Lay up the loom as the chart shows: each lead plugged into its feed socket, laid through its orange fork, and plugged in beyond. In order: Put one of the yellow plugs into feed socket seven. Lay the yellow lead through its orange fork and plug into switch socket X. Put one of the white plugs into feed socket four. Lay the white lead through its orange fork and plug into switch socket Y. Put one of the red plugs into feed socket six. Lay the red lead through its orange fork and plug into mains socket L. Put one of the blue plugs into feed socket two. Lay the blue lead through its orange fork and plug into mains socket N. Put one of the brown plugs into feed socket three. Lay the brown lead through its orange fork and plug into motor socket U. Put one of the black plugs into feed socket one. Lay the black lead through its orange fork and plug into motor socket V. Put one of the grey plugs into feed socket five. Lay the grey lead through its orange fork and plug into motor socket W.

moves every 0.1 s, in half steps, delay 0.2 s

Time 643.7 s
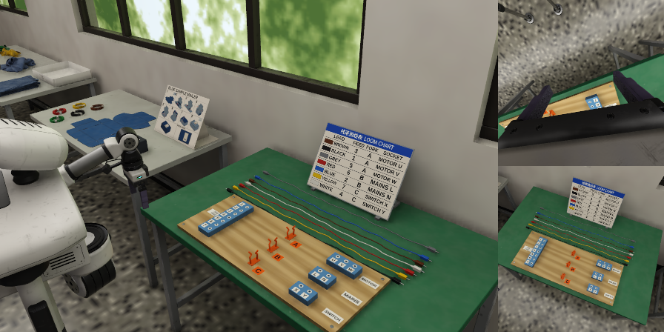C529 R398701567500600499446501584110e327675525

hold
R500494500
R500480500e500482500
R500466500e500466500
R500460500e500458500
R500468500e498464499
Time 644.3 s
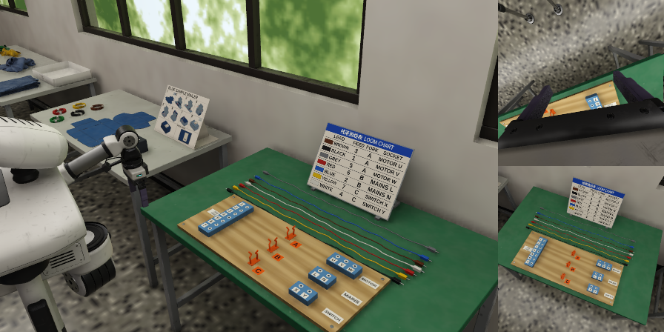C529 R398698567500600499446501584110e327674525

R500482500
hold
hold
hold
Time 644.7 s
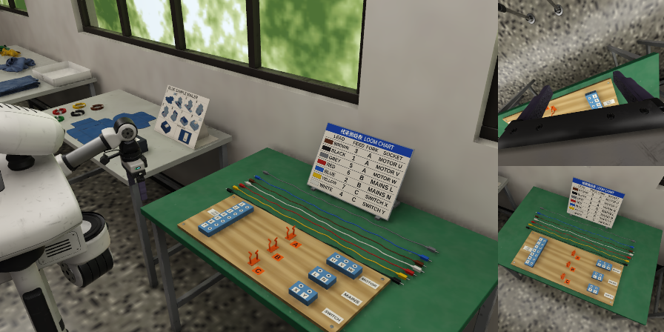C529 R398693567500600499446501584110e327667525

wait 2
B501502499
B503505495
B507509491
B510513487
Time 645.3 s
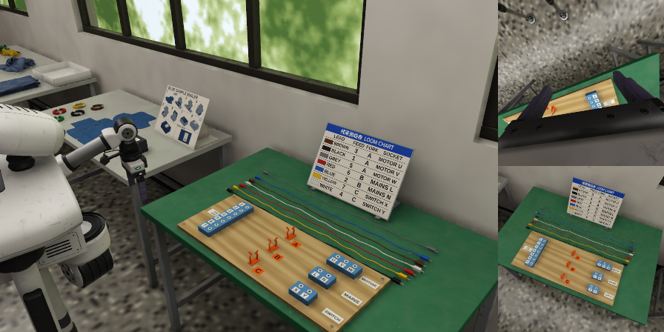C529 R398693567500600499446501584110e327667526

B513517483
B515521479
B518525475
B521529472
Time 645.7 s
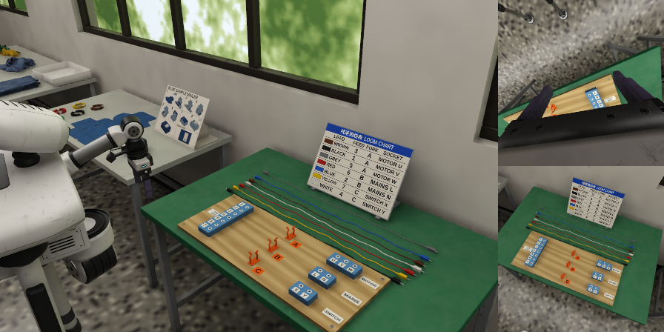C529 R404693571500600499449501586110e330667532

B523532469
B525534467
B527537464
B530539461
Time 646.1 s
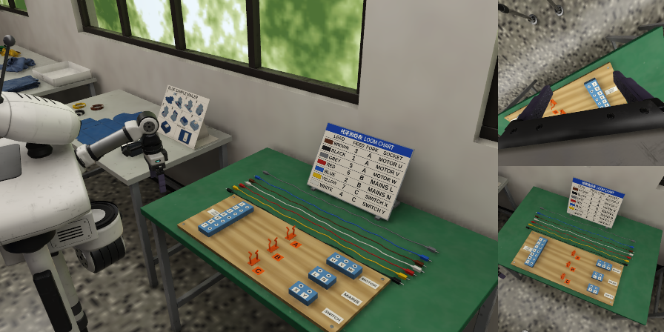C529 R416693580500600499456501590110e340667547

B531541459
B532542458
B533543457
B534544456
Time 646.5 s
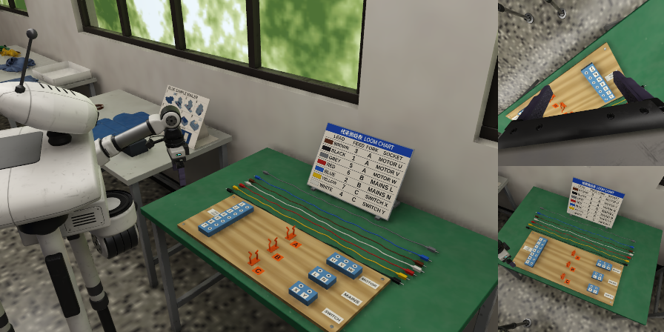C529 R433693591499600499466501594110e354667566

B534545455
B534545455
B534544456
B533543457
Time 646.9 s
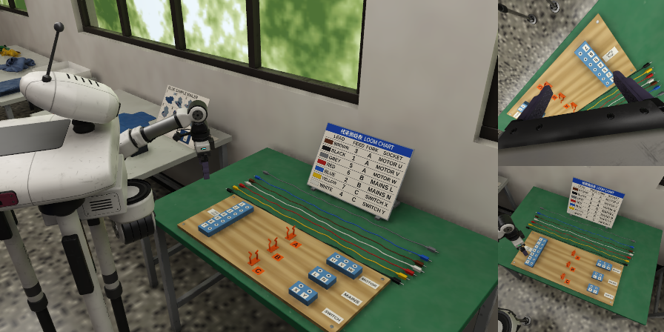C529 R456693601499600499479501598110e374667586

B532543458
B531541459
B530539461
B528537463
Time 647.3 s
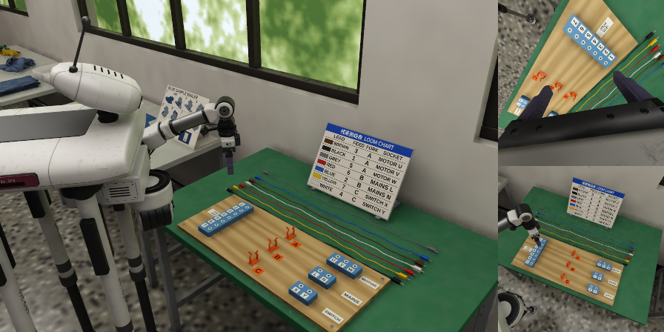C529 R479693608499600499491501600110e396667604

B525535466
B523532469
B521528472
B519525475
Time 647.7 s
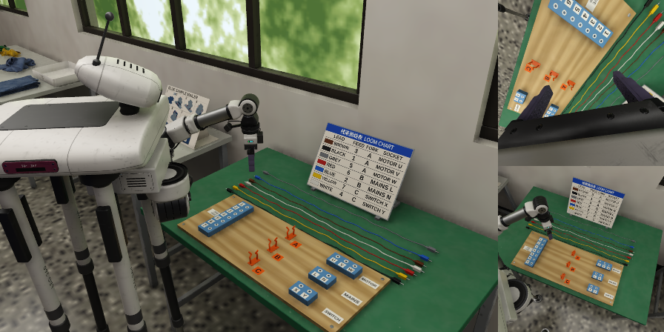C529 R499693612499600499502501600110e416667616

B516521478
B513518482
B509514487
B506510491
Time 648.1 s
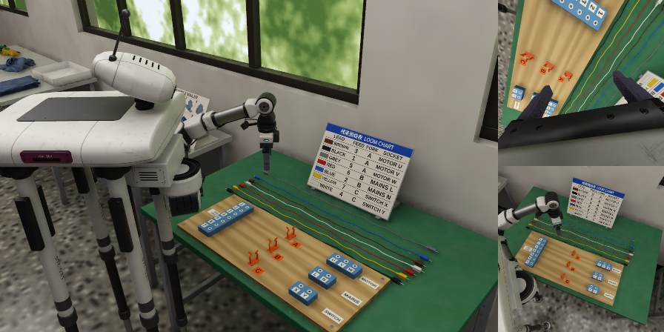C529 R514693613499600499510501599110e433667625

B504505495
hold
hold
hold
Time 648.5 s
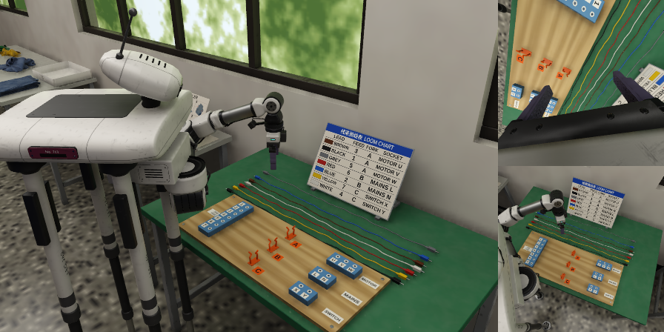C529 R519693613499600499513501599110e437667626

hold
hold
hold
hold
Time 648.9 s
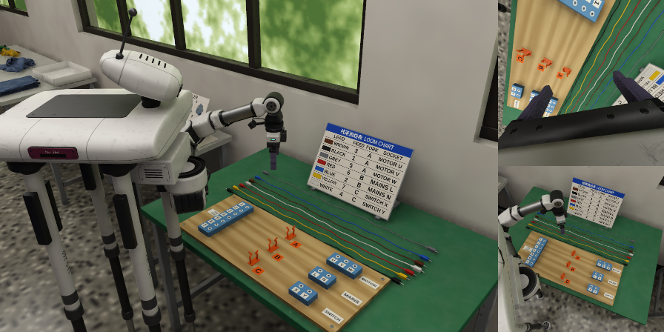C529 R519693613499600499512501599110e437667626

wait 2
R505498498499500497500
R511496494498500495500
R515494489497498492500e512514503
R521490485496498490500e511522505
R527488481493498486500e516524504
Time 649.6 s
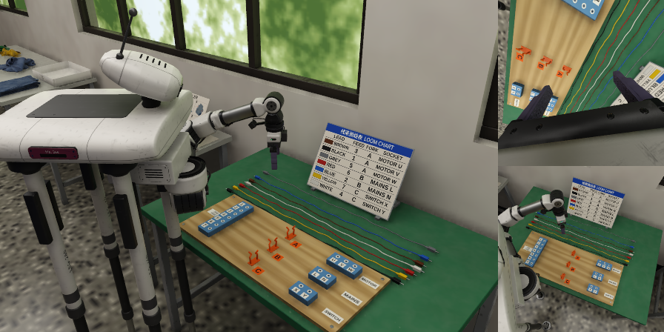C529 R520693613501600499513501599110e437667626

R531484478492496484500e516526504
R534482475491494481500e518526503
R538478470490496478500e524534504
R540474467486494477500e529542503
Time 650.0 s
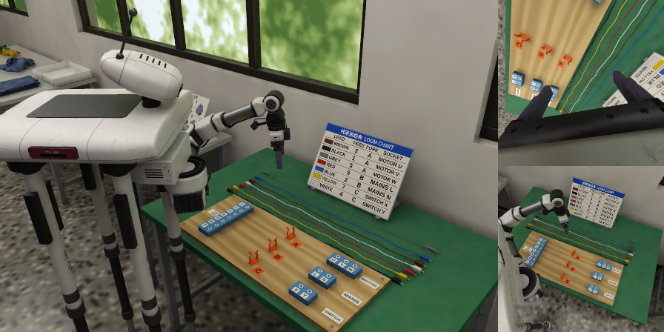C529 R525690609510599494510504599110e440672627

R542468466483492473500e530544502
R542464466479492472500e526544500
R541458463476492470500e536550498
R541454463471490471500e536558496
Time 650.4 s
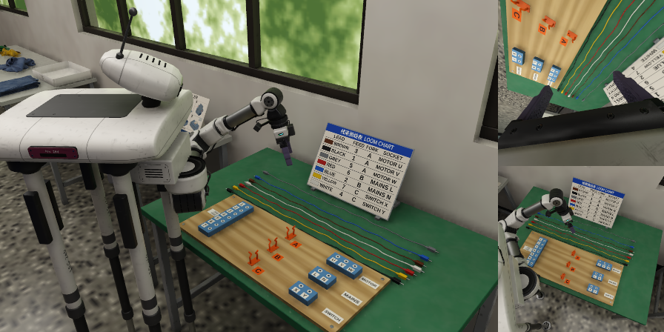C529 R533685602527595486507512599110e446680628

R539450464467488471500e540562493
R535446469463488469500e540564488
R529444471458488470500e541570485
R524440478456486471500e541572480
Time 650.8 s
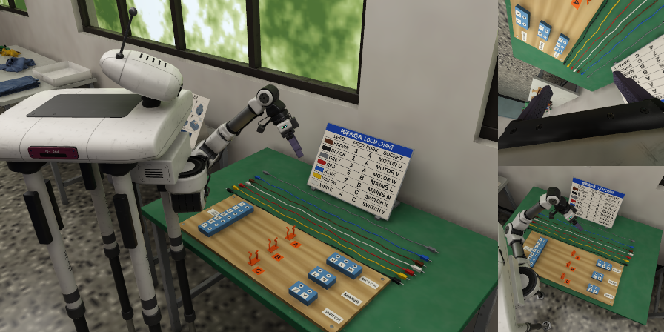C529 R542675595547583471504531595110e453690627

R520440484451484473500e546574474
R515438491444484474500e546578467
R509440499436484478500e549582460
R501440509427484483500e550580454
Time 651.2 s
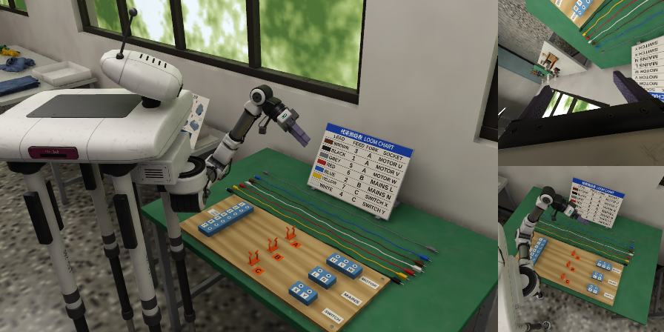C529 R547663590567559455504558581110e462705623

R493444517422484489500e549576449
R487452521418488498500e553566446
R483460519419492507500e552554448
R480466516421498513500e548540453
